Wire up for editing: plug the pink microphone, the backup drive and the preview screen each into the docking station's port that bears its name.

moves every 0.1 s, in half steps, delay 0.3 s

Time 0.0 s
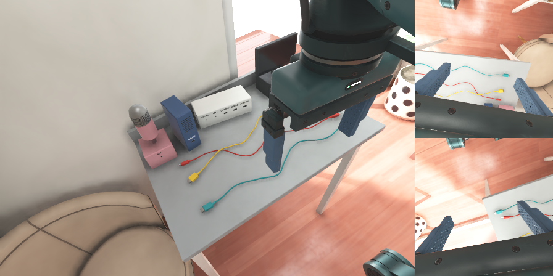C548 R625579351500600500407500463110e695547362 L526561295500600501407500462110e535520221

hold
B501501500
B503504501
B507509503
B511514504
B514518505
B516521506
B519525507
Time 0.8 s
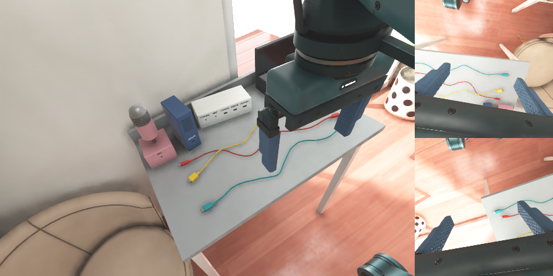C548 R622579352500600500407500462110e692547363 L524561295500600501407500462110e533520221

B521528508
B523531509
B525533509
B527534509
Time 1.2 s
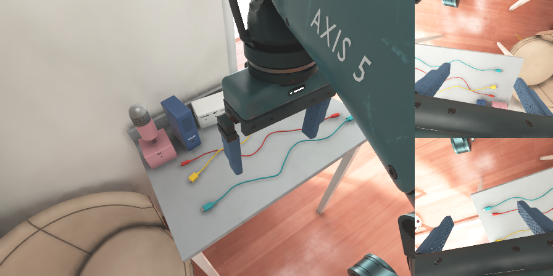C548 R607579355500600500408500460110e674547368 L510561296500600501408500460110e518520222

B527536510
B527537511
B528537511
B528536510
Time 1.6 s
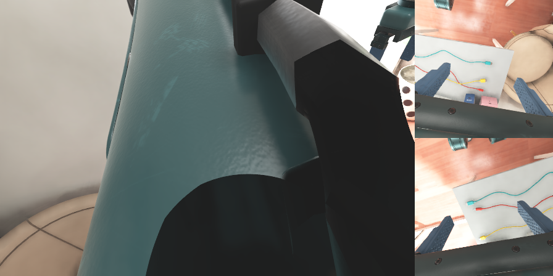C548 R585579358500600500409500458110e652547373 L490561297500600501409500458110e501520223

B527535510
B526534510
B525533509
B523530508
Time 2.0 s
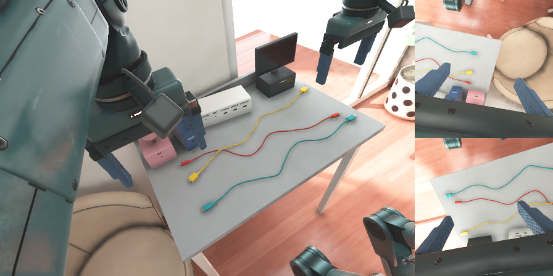C548 R562579361500600500411500455110e629547378 L469561296500600501411500455110e482520223

B520527508
B518523507
B515520506
B512516504
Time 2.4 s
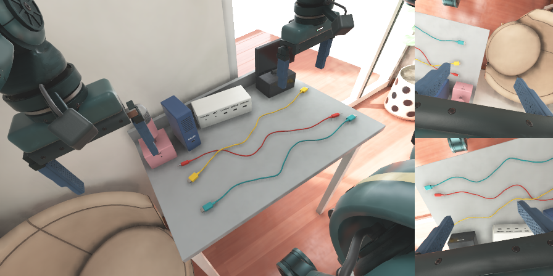C548 R542579363501600500412500452110e609547382 L450562296500600501412500452110e466520223

B509512503
B506508502
hold
hold
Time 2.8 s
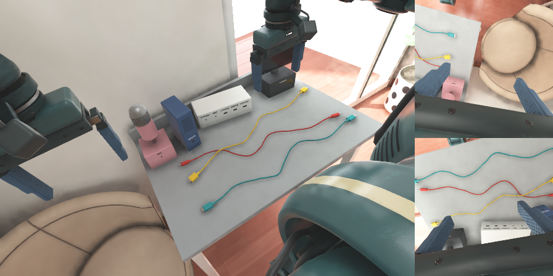C548 R530579364501600500413500451110e598547384 L440561295500600501413500451110e458520223

hold
hold
hold
E495502
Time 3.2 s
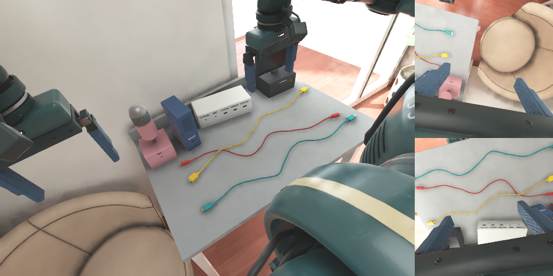C548 R528579364500600500413500450110e597547384 L438561295500600501413500450110e457520223

E474510
E446522
E424531
E422532
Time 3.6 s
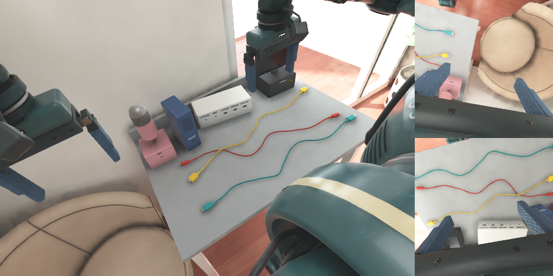C548 R528579364500600500413500450110e597547384 L438561295500600501413500450110e457520223

E443523
hold
hold
hold
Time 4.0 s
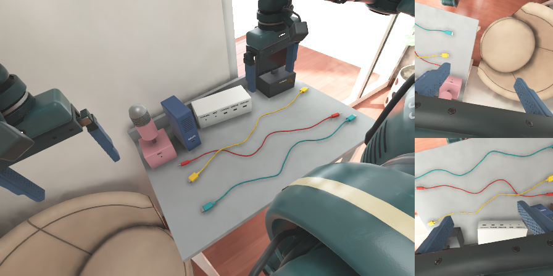C548 R528579364500600500413500450110e597547384 L438561295500600501413500450110e457520223

hold
hold
hold
hold
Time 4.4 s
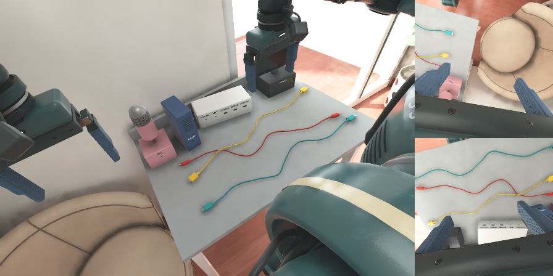C548 R528579364500600500413500450110e597547384 L438561295500600501413500450110e457520223

hold
L497502498502496501500
L494502494503492499500
L492504493505488499500
L489508491508484498500
L487510490508480498500
L486512492509476496500
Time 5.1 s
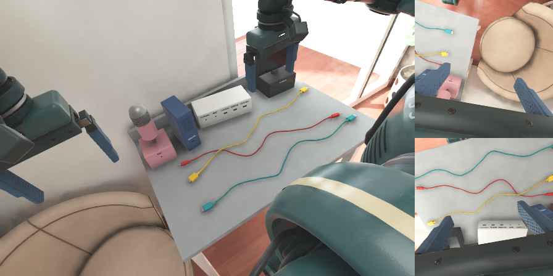C548 R528579364500600500413500450110e597547384 L437562294500600503415501447110e456522221

L484516495510472494500
L485520498513470494500
L486524504514470492500e487558490
L491526511514470492500e485568494
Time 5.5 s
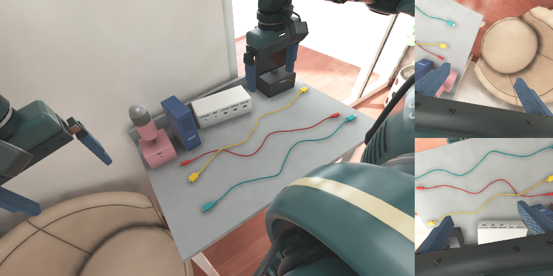C548 R528579364500600500413500450110e597547384 L434564292502599510426508434110e455529217

L493526521513468489500e484566504
L497526533514468487500e480566514
L503526543512470486500e482566524
L509522553511474488500e477562535
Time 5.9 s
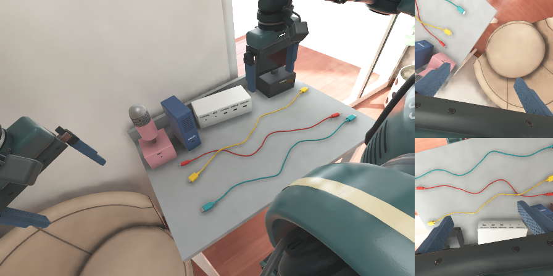C548 R528579364500600500413500450110e597547384 L432569294505598522444520420110e452544216

L515524562508476486500e478558547
L521522572505478487500e478550559
L527520578501482491500e479540569
L535520580497486494500e481530577
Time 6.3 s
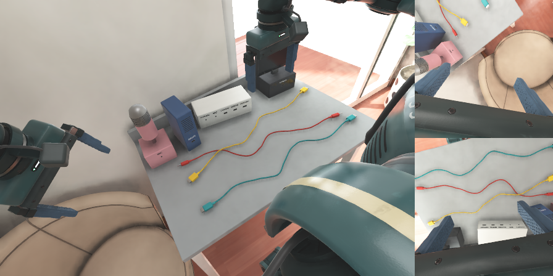C548 R528579364500600500413500450110e597546384 L433575304509594532466533412110e448558224

L542522579490490497500e483516585
L544522576487492502500e487504587
L543518571484494507500e491494587
L542514563483496513500e496484588
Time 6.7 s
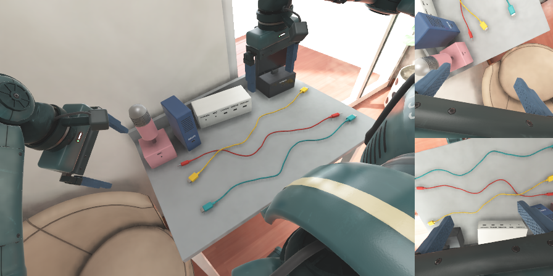C548 R528579364500600500413500450110e597547384 L440580321512594532480534408110e443565241

L538506559485496519500e500472581
L533500551485494522500e504468574
L529494546486494524500e507460568
L524490539489494528500e510458563
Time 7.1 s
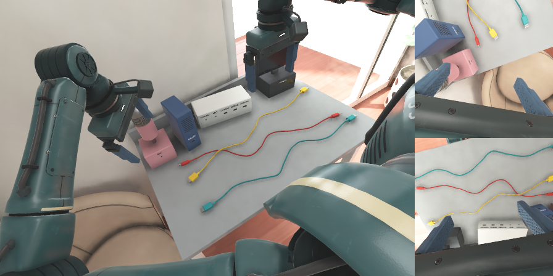C548 R528579364501600500413500450110e597547384 L449583337503598520482520404110e442561260

Re498498499 L518484533492494530500e512456555
L513482530495494529500e516452548
L508480526496492528500e515458538
L504478521497492526500e518460538
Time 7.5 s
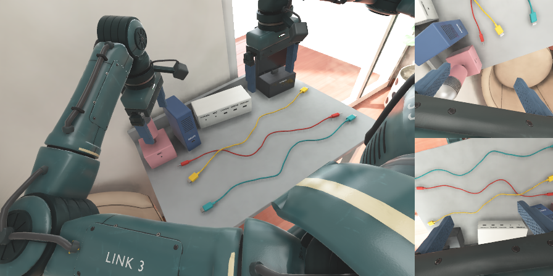C548 R528579364501600500413500450110e597547384 L455582346485598510484508402110e444555272

L503480515498494524500e515464527
L502482513500496521500e513472521
L501482510502496517500e512476519
L499488506499496513500e509482512
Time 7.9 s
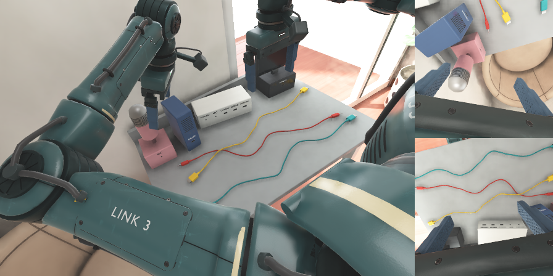C548 R528579364500600500413500450110e597547384 L457577352462592505490501401110e448543283

L498492503499498509500e507488508
L499496502
hold
hold
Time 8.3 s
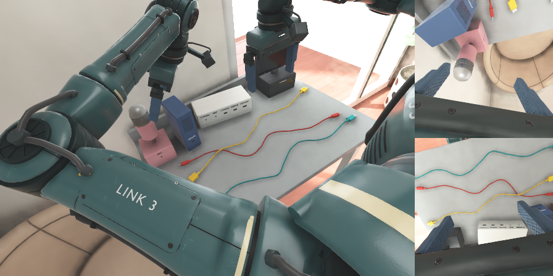C548 R528579364500600500413500450110e597547384 L457574354451587503493500400110e451539286

R502502501500502500460 L502504501500500500460
R511510504503508499460e514490504 L503526499500500500460e499496495
R523520508504518498460e529480505 L501554498500500500460e498490492
R534528513505528499460e542474508 L502578497500500500460e497500494
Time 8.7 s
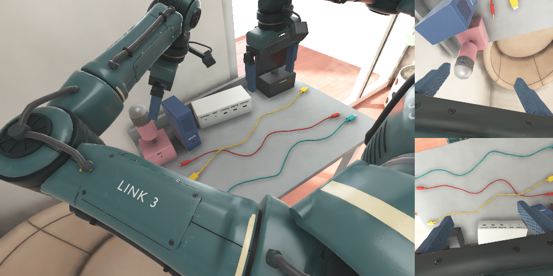C548 R528579364500600500413500451110e597547384 L457574354450587503493500400110e451539286

R540534514505532499460e546484508 L503594495500500500460e494524499
R544536516506534497460 L503602495501500498460e493540500
R543538518506534497460 L503602495501500498460
R543538518506534497462 L505600496500500500467
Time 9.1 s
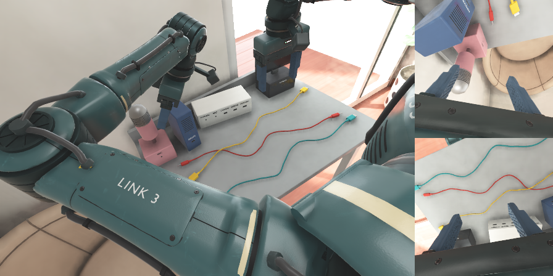C548 R535585366502600504405503468070e605543385 L457590353450586503493500400073e450540285

R546538517506536497500 L504602498
R544538516506536497500 L502602497
R544536516508534498500 L502598497
R544536516508534498500 L499578506
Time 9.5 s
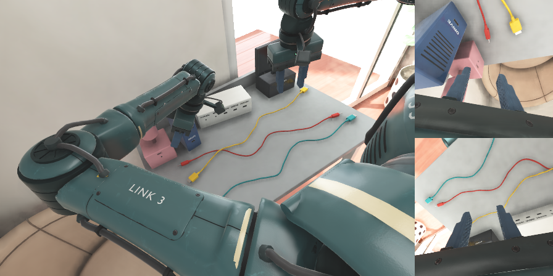C548 R545593370506599508400507495034e614546387 L458613353450587503494500400037e449551287

R546538517506534497500 L496552514
R546538517506534497500 L497528510
R544538516506536497500
R544538516507536495500
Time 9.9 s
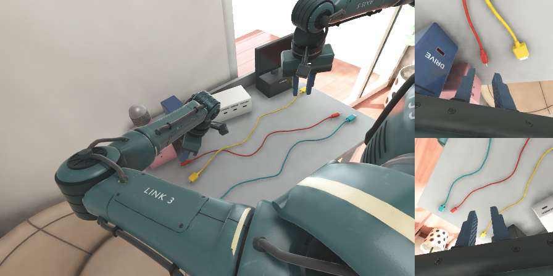C548 R555602374511599511403508522023e622549387 L457630354450587503494500400031e451560289

R544536516507534495500
R544536516506534497500
R546536517508534498500
R544536516508534498500
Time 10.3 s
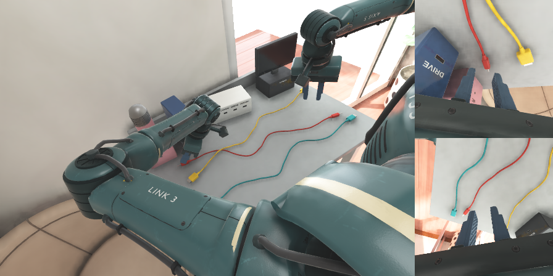C548 R564609377516598513411509546023e627552387 L457632354450587503493500400031e451561290

R540536514506534497500e526510494
R540534514506534497500e526504494
R540532514508536498500e527510493
R538532515508534498500
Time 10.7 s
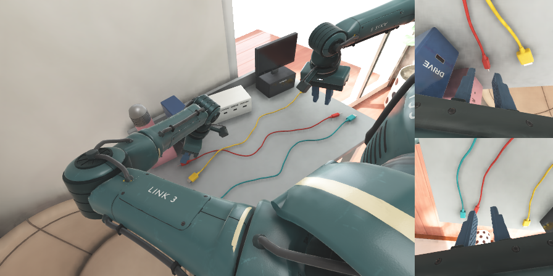C548 R575618381523596513429507570023e636556386 L457631354450587503493500400031e451560290

R538534515506534497500
R540534514506534497500 L500502500
R538530515508534498500
R532526512506530497500
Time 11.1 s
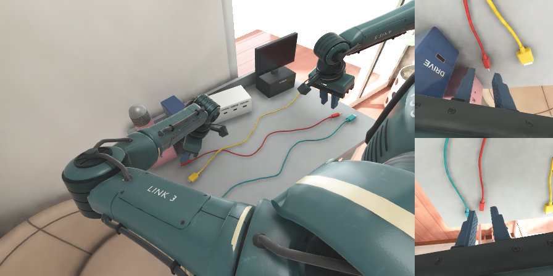C548 R584626384528595512451504587023e642559384 L457631354450587503493500400031e451560290

R523520508504522498500
R511512504503512499500
R503504502
hold
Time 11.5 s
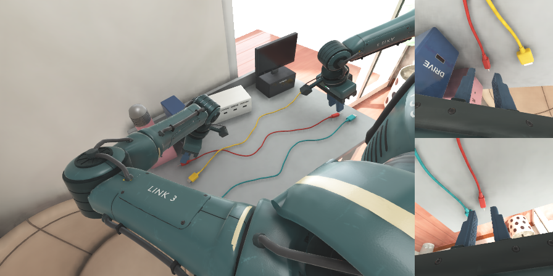C548 R591632386533594509471501596023e646561382 L457631354450587503493500400031e451560290

hold
R499520497 L498518499
R500538496 L495536497
R499538497 L497538498
R498530499 L499528502
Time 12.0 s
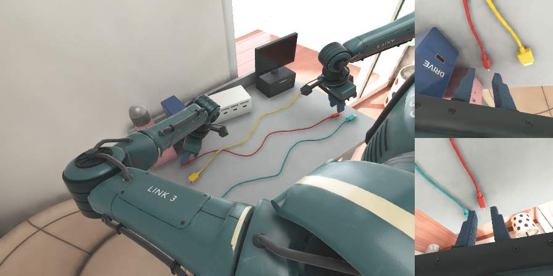C548 R591633387533594509473500596023e646562382 L457632354450587503493500400031e451561290

R500518500 L500516500
R500504500500502500500
hold
R500500500500500500476 L500500500501502498469
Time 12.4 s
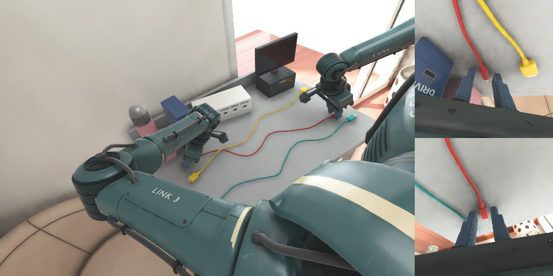C548 R591640386533594509473500596023e645565382 L457639354450587503494500400031e452564290

hold
L500500500500500500500
hold
hold
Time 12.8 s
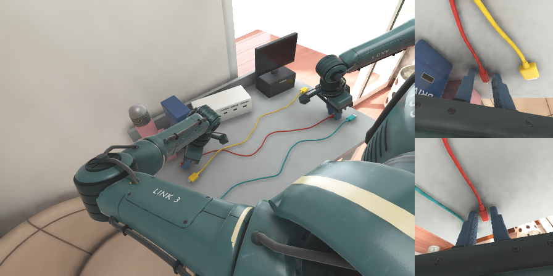C548 R592641386533594509474500596018e645565382 L457639354451587504493500400025e452564290

hold
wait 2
R498484499 L501482498
R496468500500498500500 L499468495500502500500
R486462501500486500500 L493470484500510500500
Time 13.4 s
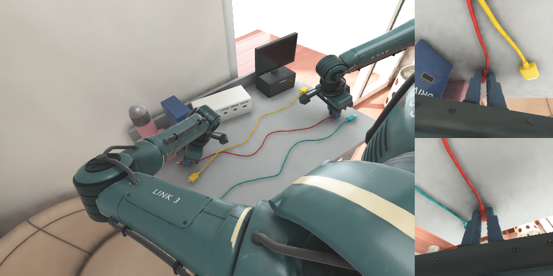C548 R592641386533594509473500596011e645565382 L457639354450587504493500400011e452564290

R475466499500472500500 L489482475500520500500
R468472500501466498500 L484488479500530500500e480480459
R462478501501466498500e468486512 L485490489500534500500
R440482500500464500500 L489490496500536500500
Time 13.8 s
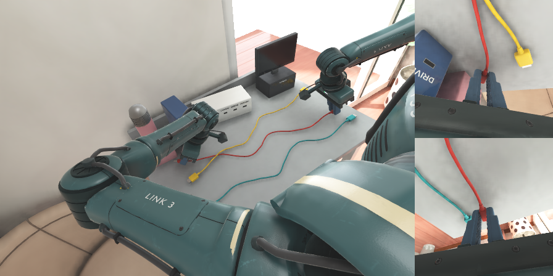C548 R588634386532594513463500593011e644563383 L455634351451587508485500401011e448561284

R419484500499464502500 L489490496501536498500
R408490500500466500500 L487492495501536498500
R405492501500464500500 L489492496500538500500
R405494501500464500500 L490494494500538500500
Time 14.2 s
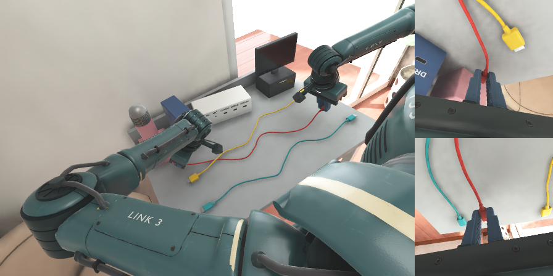C548 R578630386528594520442500581011e637561385 L453632349454587520462500408011e446558277

R406494499499464502500 L490496494500536500500
R404492498501464503500 L487498495500536500500
R403492500502464501500 L486502496500536500500e495488465
R405492501500466500500 L484504495500536500500
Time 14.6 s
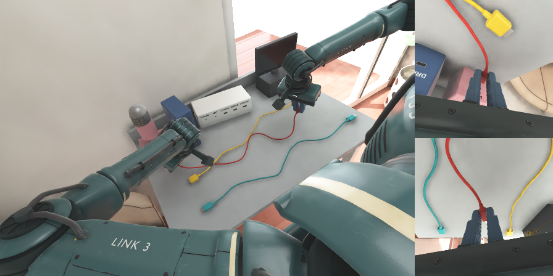C548 R554628386521594527420501560011e614560387 L450630348463587533434501425011e443556265

R406494499499466502500 L484506495500536500500
R404494498501464503500 L487506495500530500500
R404492498502464501500 L491506495498524499500
R404494498500464500500
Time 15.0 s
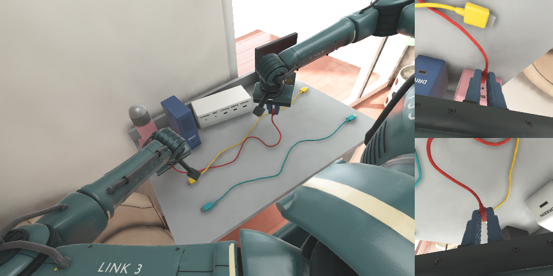C548 R533626386513594531407501536011e598560384 L447631347473587542416500446011e442555257

R406498499499464502500 L497500501500504500500
R413506499501464503500
R420514498501464503500
R425524498500464500500
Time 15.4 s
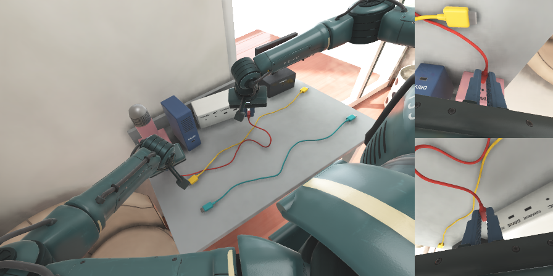C548 R514625386505594534401501512011e586559380 L445631346478587544410500456011e442555255

R430528501500466500500
R442526501502470501500
R456522500501478503500
R477512500499488502500
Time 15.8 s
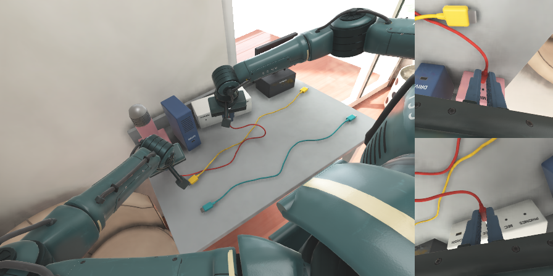C548 R494629386494594533402501482011e571563370 L445631346478587545410500456011e442555254

hold
hold
hold
hold
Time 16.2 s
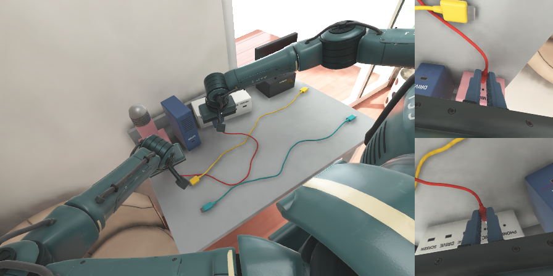C548 R488632386490594532404500471011e567565367 L445631347478587545410500456011e442555254

R505500512501500498500 L487498502500502500500
R509500521501498498500 L478496506502504501500
R505500519 L481498510
R499500513 L490498510
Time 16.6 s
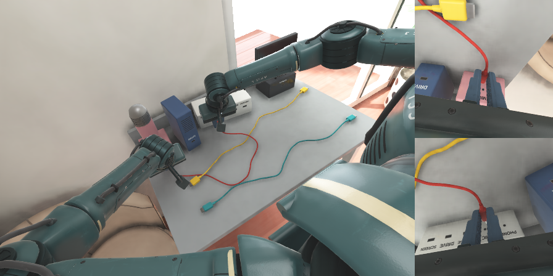C548 R488632387490594533404500471011e567565367 L444631347479587545410500457011e442555254

R496500511 L494500510
R496502511 L494500510
R497502512 L495502513
R496502514 L494504515
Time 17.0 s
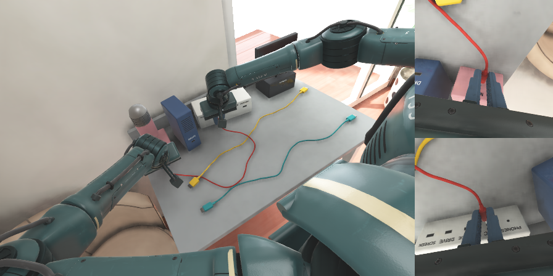C548 R489632390490594533405501470011e567565367 L441631349479586546409500458011e442555255

R494504518 L492506514
R494504518 L492506514
R494504518 L491506516
R494504518 L491506516
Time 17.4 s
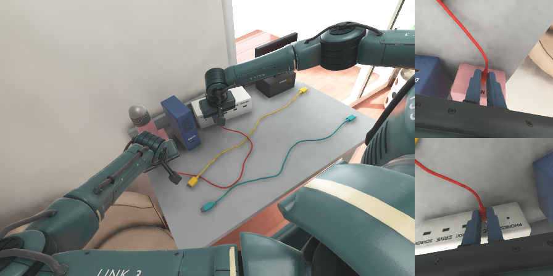C548 R488632393490594532405501470011e566565366 L440631351479586546409500458011e442555258

hold
R497504510
hold
hold
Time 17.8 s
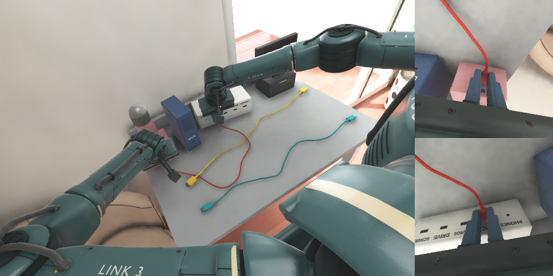C548 R488632394491594532405501470011e565566365 L440631352479587545410500457011e442555259

R499502506 L497504505
R499502502 L499502502
R500500500 L501500498
R501500498 L502500497
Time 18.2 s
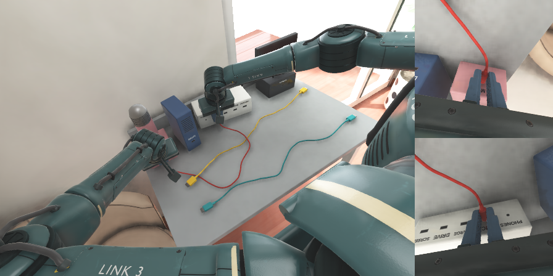C548 R488632394491594532405501470011e565566365 L440631352479587545410500457011e442555259

R502500497
L502500497
hold
hold
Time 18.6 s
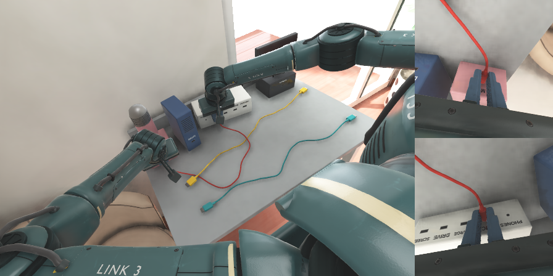C548 R488632394490594533405500470011e566565366 L440631352479586546409500457011e442555258

R501500498500500500515 L501500498498500499515
R500500500500500500510 L501500498498500499510
L500500500
R500498500 L500498500
R504482493 L505484491
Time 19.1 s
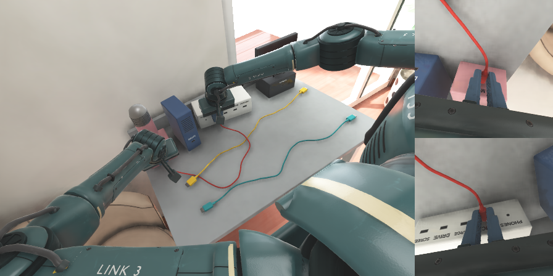C548 R488632394490594533405500470018e566565366 L440631352479587545409500457020e442555258

R513464489501502498500 L512468479
R545462486499514497500 L522472469500488500500e501486475
R579472488498528499505 L531484462499474497504
R602484492498534499500 L540496458498466496500
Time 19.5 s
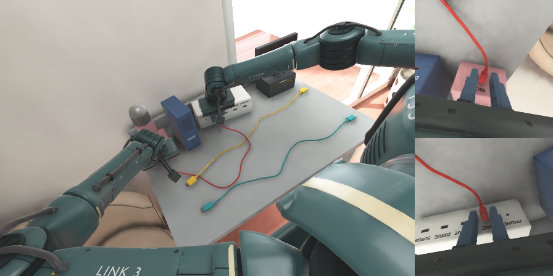C548 R488630393490594533405501470021e568563368 L441628351479587545410500457021e442554255

R609490491498538499506 L541502457498464496500
R610490489498538496500 L541502457499464497500
R612490490498538496500 L543504458499464497504
R611494492499540497500 L544506456499462495500e498502511
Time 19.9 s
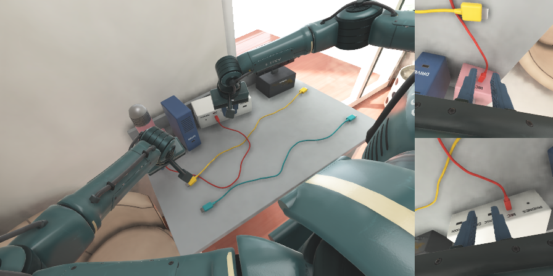C548 R506624391498594534400501491028e583557379 L448625342472588540420502440025e442553252

R611500492501540498500 L543504458499462495500e500500516
R612502490500538500500 L533502466498464496500e500502521
R610502489500538500500 L527504474498464496500e499502525
R610504489501538498500 L523504476498462496500
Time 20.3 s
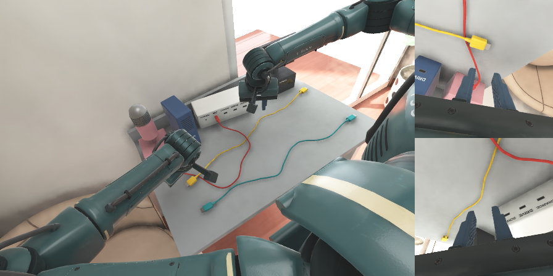C548 R530622388508594533402502520028e601556385 L458626332465589530440504420029e442554254

R611506488503538499500 L523504476499462495500
R611506488503540499500 L522502478499464495500
R611506488501540498500 L522504478498464496500
R610510489500538500500 L522504478498464496500
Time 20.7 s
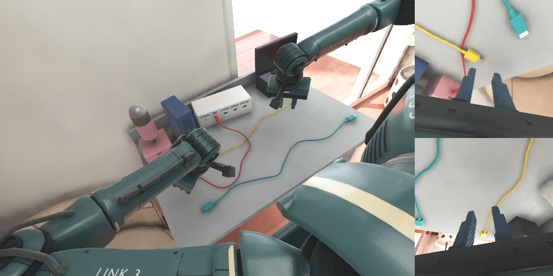C548 R555622386517594530411501546028e619556387 L464627326461590518465504406029e442555259

R608514488500538500500 L524504479499464495500
R606526487500538500500 L524504479499464495500
R599536488497538501500 L521506480498464496500e505504524
R585536489497532501500 L517508482498464496500
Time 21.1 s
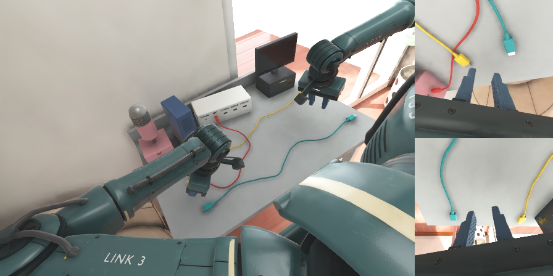C548 R576623383523594526426500568028e635557386 L468627321460592508489504401029e442557263

R562528492500524500500 L516508484499462497500
R534516494 L516508484498462496500
R510504499498504499500 L515508486499466495500
L511508488500470496500
